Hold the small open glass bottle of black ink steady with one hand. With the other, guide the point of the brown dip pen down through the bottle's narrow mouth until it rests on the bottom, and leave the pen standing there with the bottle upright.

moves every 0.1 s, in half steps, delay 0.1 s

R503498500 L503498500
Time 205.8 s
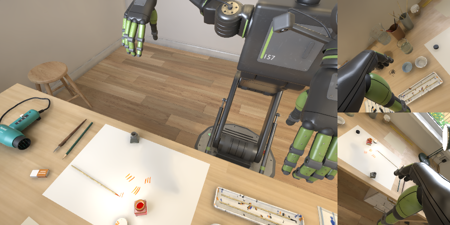C547 R483570390500600500459500409096t515488623i521606624m504606625r487607622l472604602e504542484 L556572298500600500541500591096t515512623i521394624m504394625r487393622l472396602e640544307

Lm500502500
Li498500500m500519499r500511501l500502501
Li496500500m500544485r500542494l502524507
Li495500500m502556462r502564467l506554496
Lm502542456r503552448l507562468
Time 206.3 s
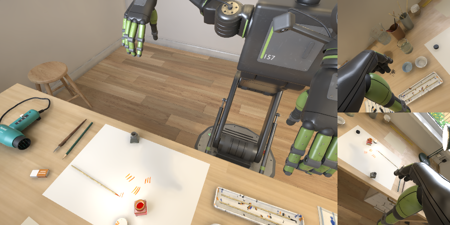C547 R483570390500600500459500409096t515488623i521606624m504606625r487607622l472604602e504542484 L556572298500600500541500591086t515512623i518395624m504427618r487421620l473410608e640544307

Li498500500m502519468r502523454l504539454
Lr501503475l502512463
Lm500501494l500499483
Lm500500495
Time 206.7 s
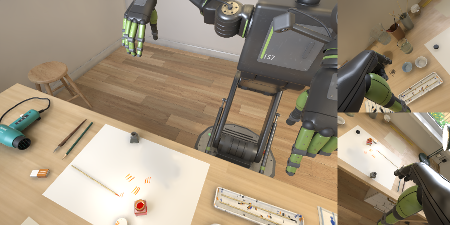C547 R483570390500600500459500409096t515488623i521606624m504606625r487607622l472604602e504542484 L556572298500600500541500591071t515512623i516395624m506457578r490460568l478461562e640544307

Rm500498500 Lr500500499
Ri498500500m500481499r500489501l500498501 Lr500500499l501500499
Ri496500500m500456485r500458494l502476507
Ri495500500m502444462r502436467l506446496
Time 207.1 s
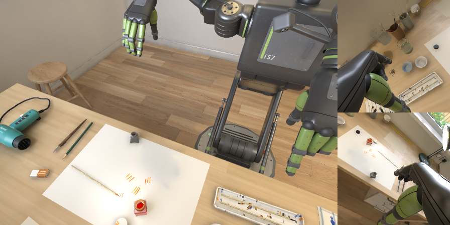C547 R483570390500600500459500409096t515488623i520606624m504595625r487600622l472603603e504542484 L556572298500600500541500591071t515512623i516395624m506457574r490460566l479461560e640544307

Rm502458456r503448447l507438468
Ri498500500m502481468r502475456l504462454
Rl502488462
Rm500499494l500500484
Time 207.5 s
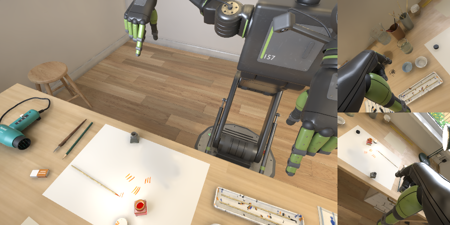C547 R483570390500600500459500409071t515488623i516604624m506544580r490539572l478538570e504542484 L556572298500600500541500591071t515512623i516395624m506457574r490460566l479461560e640544307

Rt500501500i499499500m500500495r500501495l501500494
R499510492497508498500t500511501i499489501
R493532480491520496500t500514501
R489548472488528493500t500515501i500485501
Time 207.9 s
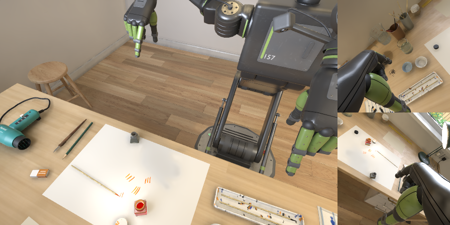C547 R482572388502600498454499411062t515494624i515598625m506543574r490540567l479539560e504542484 L556572298500600500541500591071t515512623i516395624m506457574r490460566l479461560e640544307

R487552468484532491500t500513500i501487500
R487554468484534491500t500506501i501492501
R488554466484534491500t500520499i501481499m500500497r500500497l500501498
R488554466484532491500t500507500i500493500m501500500r500500499l500501500
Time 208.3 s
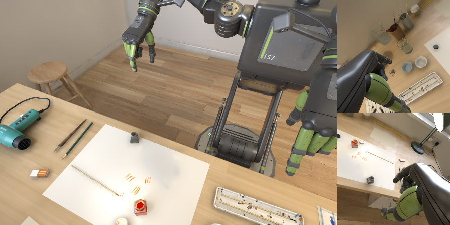C547 R479584381507599487434494425041t515508625i516584626m506543574r490540566l479539559e503540482 L556572298500600500541500591071t515512623i516395624m506457574r490460566l479461560e640544307

R487554468484534491500t501519497i501482497m500500498r500501498l500500499
R487554468484534491500t500493500i499509500m500500502r500500501l500500501
R490552467484534491500
R487552468484534491500l500500501
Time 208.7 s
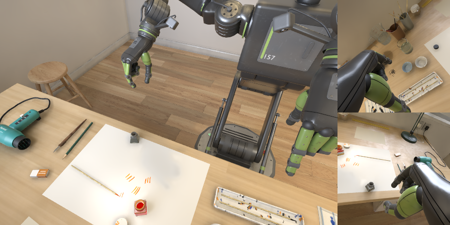C547 R476598372509596472415492447031t515516624i515579625m506543574r490540565l478540559e495544475 L556572298500600500541500591071t515512623i516395624m506457574r490460566l479461560e640544307

R487554468484534491500i500504500
R487554468486534492500t500498500
R490554467486534492500
R490554467484534491500
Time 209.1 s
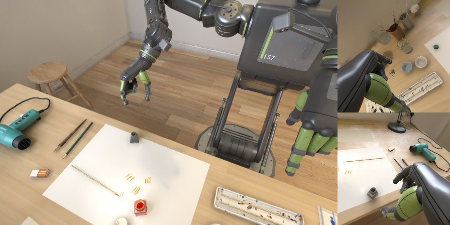C547 R473609366507592461405493468038t515511624i515583625m506543574r490540566l478539559e489551469 L556572298500600500541500591071t515512623i516395624m506457574r490460566l479461560e640544307

R489554469484534491500
R489552469486534492500
R490548470486532492500
R496534479490522493500
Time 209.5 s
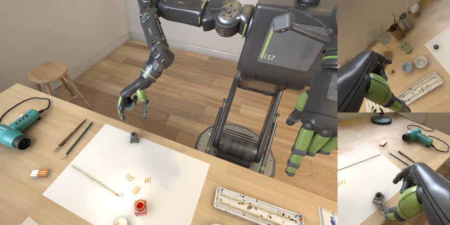C547 R470621358502587450400498493038t515510624i515583625m506543574r490540566l478539559e482562458 L556572298500600500541500591071t515512623i516395624m506457574r490460566l479461560e640544307

R499512492
hold
hold
hold
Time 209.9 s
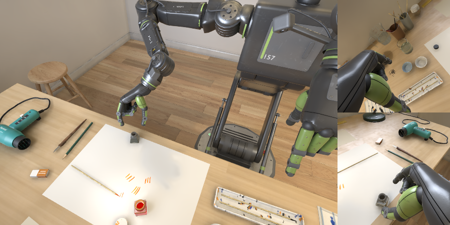C547 R469624356500585447400500500038t515510624i515583625m506543574r490540566l478539559e480567454 L556572298500600500541500591071t515512623i516395624m506457574r490460566l479461560e640544307

hold
hold
R504494501
hold
hold
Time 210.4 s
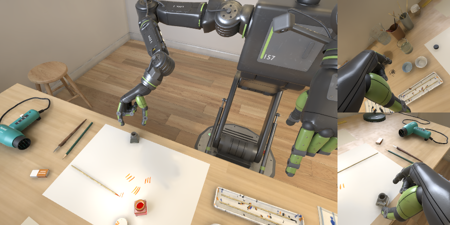C547 R469624356500585447400500500038t515510624i515583625m506543574r490540566l478539559e481567454 L556572298500600500541500591071t515512623i516395624m506457574r490460566l479461560e640544307

R500500500t500501500i500499500
R502518494t500503500i500497500
R505538486t500508500i500492500m500500497r500501498l501500498
R506544482t500501500i500498500m500500499r500501500l501500500
R502538481t500506500i500494500m500500499r500500499
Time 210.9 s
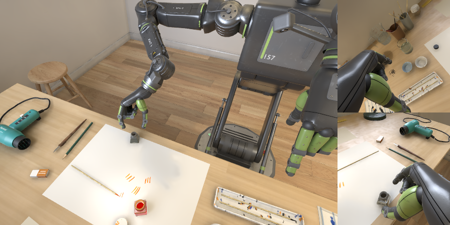C547 R469630354500585448400500500031t515515624i515578625m506543573r490540565l479540558e480571451 L556572298500600500541500591071t515512623i516395624m506457574r490460566l479461560e640544307

R502532481t499500500i500501500m500500502r500500501
R504526485t500501500
R503514492t500499500i500502500r500500501
hold
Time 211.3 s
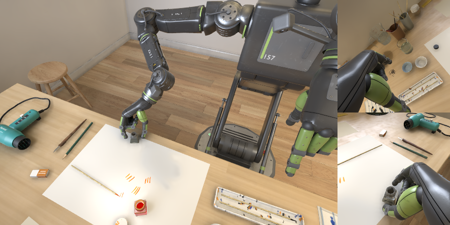C547 R469636350500585447400500500029t515516625i515578625m506543574r490540566l479539559e479575447 L556572298500600500541500591071t515512623i516395624m506457574r490460566l479461560e640544307

hold
Rt500505500i500495500
hold
Rt500505500i500495500
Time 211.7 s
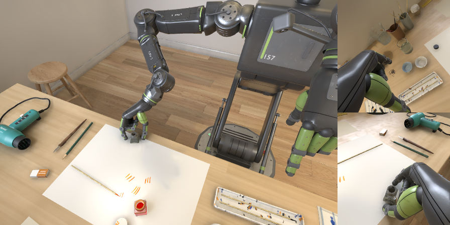C547 R469637350500585447400500500027t515518625i515576625m506543574r490540566l479539559e479576447 L556572298500600500541500591071t515512623i516395624m506457574r490460566l479461560e640544307

Rt500505500i500495500
Rt500504500i500495500
Rt500504500i500495500
Rt500505500i500495500
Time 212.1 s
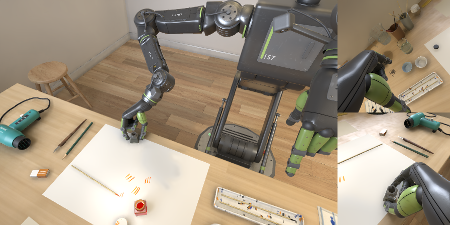C547 R469637350500585447400500500018t515524625i515570625m506543574r490540566l479539559e479576447 L556572298500600500541500591071t515512623i516395624m506457574r490460566l479461560e640544307

Rt500505500i500495500
Rt500505500i500495500
R503498500t500503499i500496499
Rt501508498i501492498m500500498r500500498l500500499
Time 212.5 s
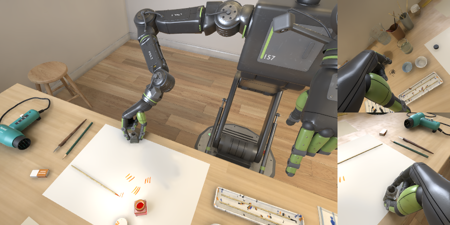C547 R469637350500585447400500500015t515526625i515567626m506543574r490540566l479539559e479576447 L556572298500600500541500591071t515512623i516395624m506457574r490460566l479461560e640544307

Rt501512496i502488496m500500497r500500497l500500497
Rt501512497m500500497
Rt500513497i501488497m500500497r500500497
Rt501513497m500500497r500500497l501501498
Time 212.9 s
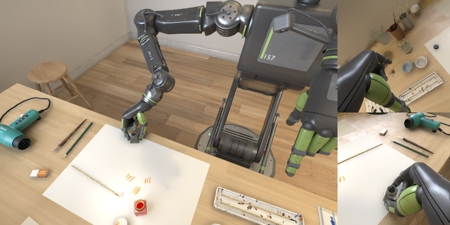C547 R469637350500585447400500500013t515527624i516566625m506544572r490540563l479540557e479576447 L556572298500600500541500591071t515512623i516395624m506457574r490460566l479461560e640544307

Rm500500497l501501498
Rt501512497m500500497r500500497l500501498
R502494501 L500502503502502501500t500495501i500505501
R506470499m500500497r500501497l500500498 L488518506506510505500t500488501i500511501
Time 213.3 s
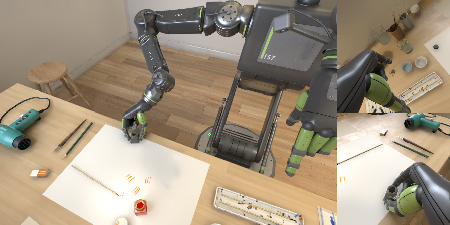C547 R469637350500585447400500500013t515527624i515566625m506544568r490540560l479541554e479576447 L556572298500600500541500591071t515512623i516395624m506457574r490460566l479461560e640544307

R516448492 L474536508512518511500t500488501i500513501
R545456477499494502500m500500497r500501498l500501498 L467546510516524515500t500487500i500513500
R575478461500488500500 L466548512518526516500t500488500i500511500
R588492454500486500500m500501498r499501499l500501498e496536442 L464550511518526516500t500490501i500511501m500500499r500500499l500500499
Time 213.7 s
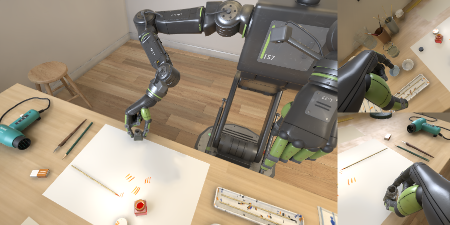C547 R478629345502585447400500496013t515527624i515566625m506544564r490541557l478541552e478578443 L548582301491599512556495583045t515495624i516413625m506457574r490460566l479461560e641554304

R591498453500486500500 L464550511516526515500t500495500i500504500m500500501r500500499
R592500454500486500500 L463548512516526515500t500489499i500511499m500500499
R594500456498484499500m500501499r500501499 L463548512518526516500t501477497i501522497m500500497r500500497l500500498
R592500454497484500500 L463550512518526516500t500501500i500497500m500499500r500500501l500500501
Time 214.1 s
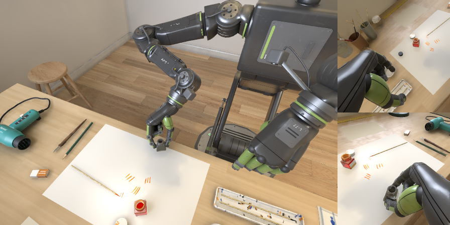C547 R498630334508585448401500484014t515527624i515566625m506545563r490542557l478542551e479588428 L540593303485595528572491569024t515481624i516427625m506457573r490460565l479461559e639566304

R587506455500486500500 L463550512518524516500i499490501m500500501l500500501
R565518467500490500500 L462550511518524516500t499514501
R543530480500494500500e514524468 L462550511516526515500m500500501
R520530493 L462550514516526515500
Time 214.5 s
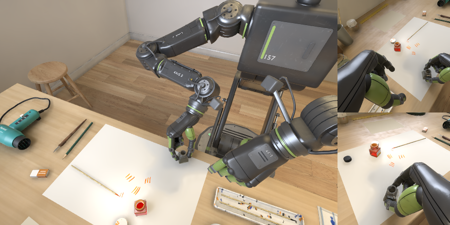C547 R512633327512585449403500477014t515527624i515566625m506545562r490542556l478542551e483595417 L532603306482589542583492555036t515489625i515417626m506456574r490460566l479461560e636575305

R506522499 L462550514518526516500
R502512501 L462550511518526516500
L462550511515526516500
R502498501 L463548509514524515500
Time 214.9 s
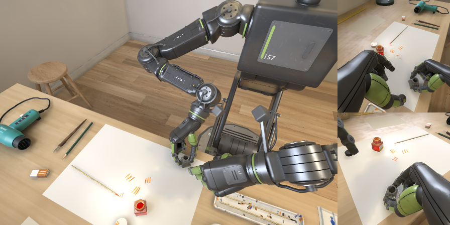C547 R513637326513585449403500476014t515527624i515566625m506545562r490542556l478542551e484597416 L523614309482580557593495536038t515490624i515417626m506456574r490460566l479461560e628586311

L468542509513520512500e439510534
L482524507508512509500e461496518
Le486496505
hold
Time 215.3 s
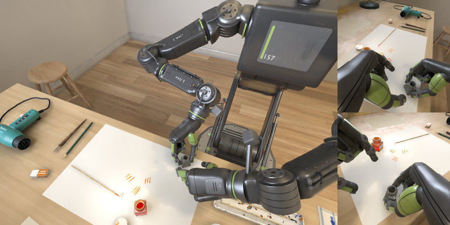C547 R513637326513585449403500476014t515527624i515566625m506545562r490542556l478542551e484597416 L517622311484574565597500524038t515490624i515417626m506456574r490460566l479461560e616589317

hold
hold
hold
L503496502
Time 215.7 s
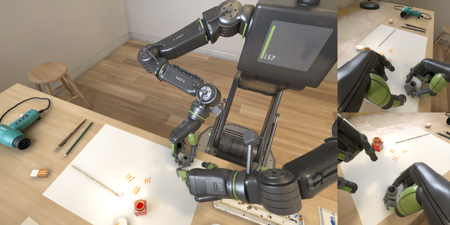C547 R513637326513585449403500476014t515527624i515566625m506545562r490542556l478542551e484597416 L517622311484574565597500524038t515490624i515417626m506456574r490460566l479461560e616589317

L506496502
hold
hold
L502496501
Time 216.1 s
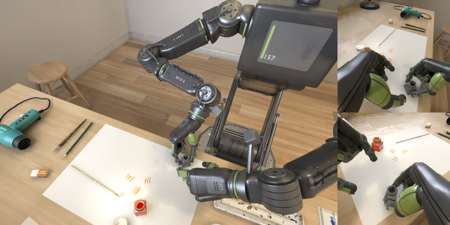C547 R513637326513585449403500476014t515527624i515566625m506545562r490542556l478542551e484597416 L517621311484574565597500524038t515490624i515417626m506456574r490460566l479461560e617589317

hold
Rt501511498i502490498r500501500
Rt500501501i500503502m500499502
Rt500483502i499521502m500499505r500499502l500499501
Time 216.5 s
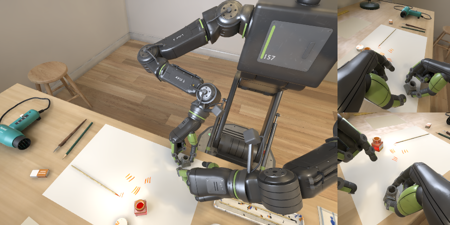C547 R513637326513585449403500476014t515527624i515567626m506545562r490543556l478542551e484597416 L517621311484574565597500524038t515490624i515417626m506456574r490460566l479461560e617589317

Rt499467500i499529500m500498508r500499504l501498503
Rt500467499i500532497m500500506r500499506l501497505
Ri501521496m500500506r500499504l500500506
Rt501489497m500500505l500499505
